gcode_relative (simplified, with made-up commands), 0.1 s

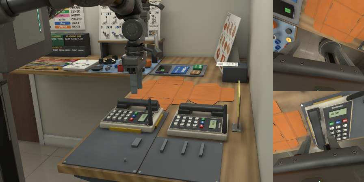R 519 -23 909, 0 0 -100, -15 -99 0, 50. L 495 396 1029, 0 0 -100, 0 -100 0, 110. Base. Camera 691 -1047 1240, -16 94 -31, 99 15 -5

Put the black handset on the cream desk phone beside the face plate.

T1 G91 G1 X2.6 Y-7.1 Z18.9
